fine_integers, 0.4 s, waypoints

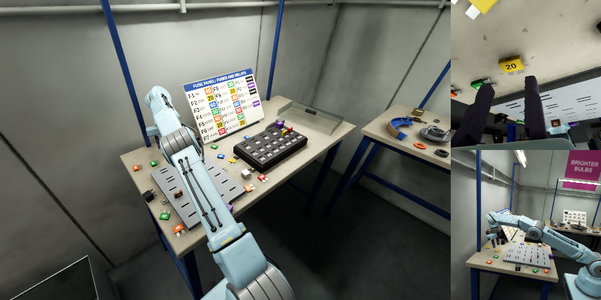R 704 -105 49, -28 7 -96, -25 -97 0, 38. Base. Head -38 38. Camera 8 131 562, 61 -49 -62, -62 -78 0
70400,-10529,4936,-30523,3933,4433,3787,0,0,0,-6698,6700

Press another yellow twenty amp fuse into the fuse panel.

70371,-10430,4212,-30505,3893,4635,3787,0,8,2,-6695,6701
